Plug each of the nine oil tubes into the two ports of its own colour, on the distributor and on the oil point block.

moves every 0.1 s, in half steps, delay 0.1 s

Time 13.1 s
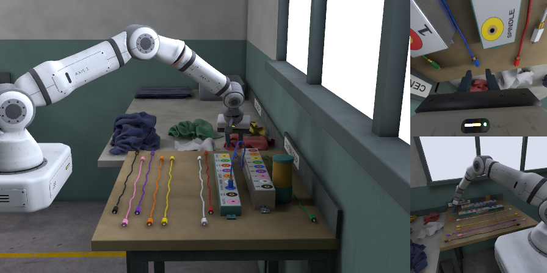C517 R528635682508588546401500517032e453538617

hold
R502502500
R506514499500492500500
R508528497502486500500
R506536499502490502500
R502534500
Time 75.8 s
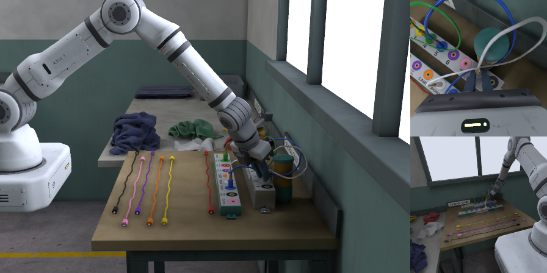C517 R542628580540585534565500424013e451516566

R498548500
R498544500495500508500
R500522500497500506500
R500500500500500504500
R500496500
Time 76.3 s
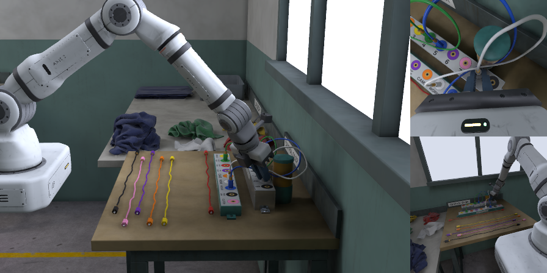C517 R542628580541585534565500424013e452517566

hold
hold
R498498500
hold
hold
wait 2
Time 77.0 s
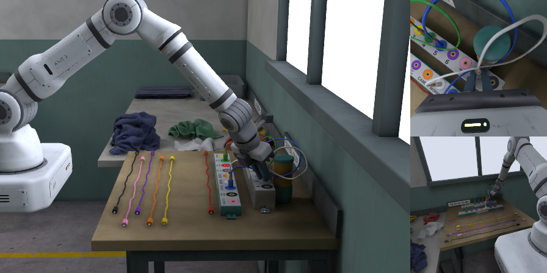C517 R542628580539585534565501424013e451516566

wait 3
R498498500500500500510
R498498500500500500509
hold
hold
R498496498
R491476491500502500500
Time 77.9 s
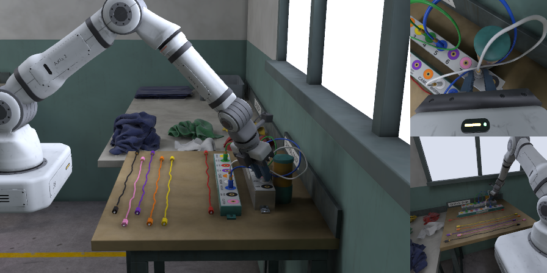C517 R542628580539585534565501424022e451516566

R481448488502506500500
R473416491508514499500
R470396499514522500500
R471382507518528500500
R470378519522534502500
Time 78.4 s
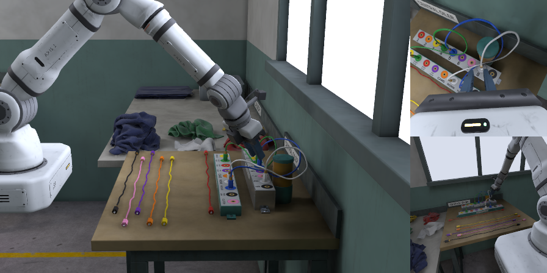C517 R536608578544583535554507416022e441504565

R465388547531538509500
R460406574538542516500
R459436600544542525500
R457462620545540533500
R456482628544538539500
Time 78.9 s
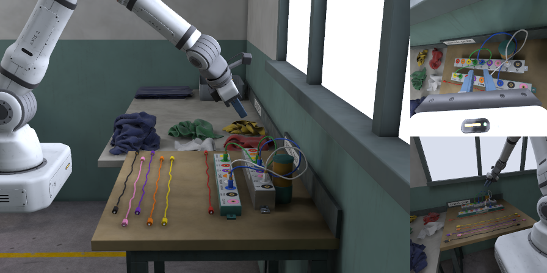C517 R526584597547576544517541410022e421489571

R456496632542536541510
R457506634540532542500
R459514634537530546500
R462522633533530550500
R460524632531530552500
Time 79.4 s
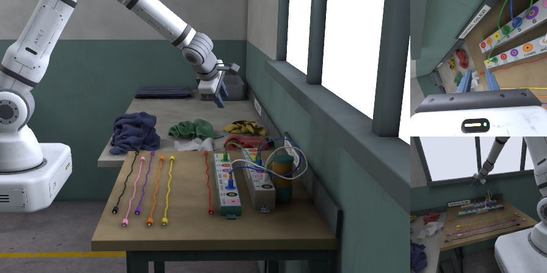C517 R514584633533574559467567433032e419489582

R462528633529532551500
R464536629524532555500
R469546623522532557500
R473556616520534558500
R481570601516536560500
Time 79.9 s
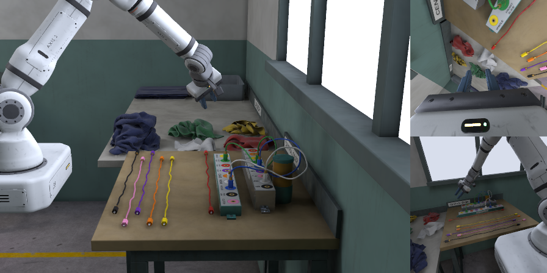C517 R504594668514572568420549465032e426496596

R491586586512536560500
R499600568506534553500
R505606551505530545500
R505604533505522533500
R504596519502514520500
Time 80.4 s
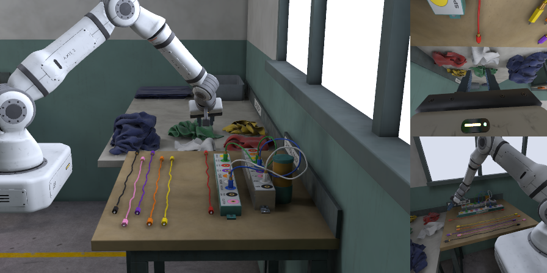C517 R502619687501570572400505496032e440514611

R501578506
R500556500
R500528498
hold
hold
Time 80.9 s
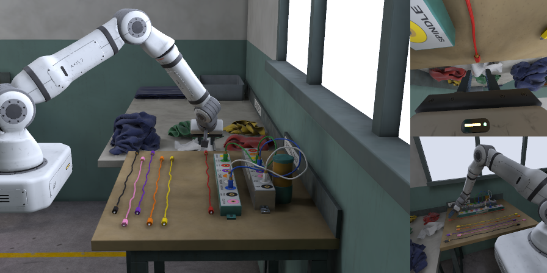C517 R503634689499569572400499500032e447526616

R500502500
R500518500500498500500
R500532500500496498500
R502536500500496498500
R500532500
R500524500
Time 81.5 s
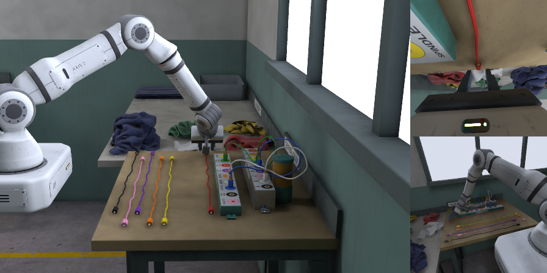C517 R503641689498569572400500498032e449531617

R500514500
R500508498
hold
hold
R500498500500500500468
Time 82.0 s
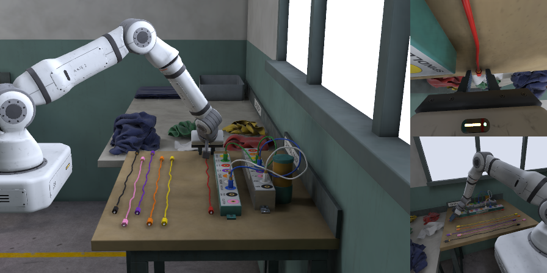C517 R503644689498569572400500498032e451534617

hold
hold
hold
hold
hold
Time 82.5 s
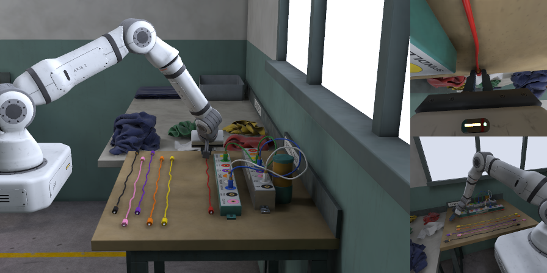C517 R503644689498569572400500498013e451533617

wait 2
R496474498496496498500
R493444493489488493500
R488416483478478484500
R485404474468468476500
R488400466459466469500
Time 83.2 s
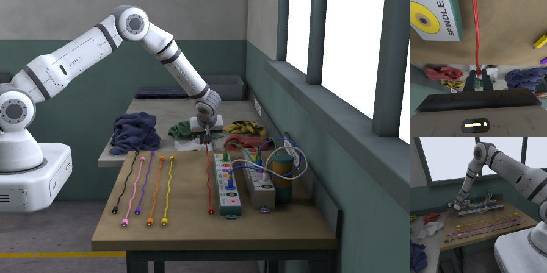C517 R501630686497577563401508485014e446524616

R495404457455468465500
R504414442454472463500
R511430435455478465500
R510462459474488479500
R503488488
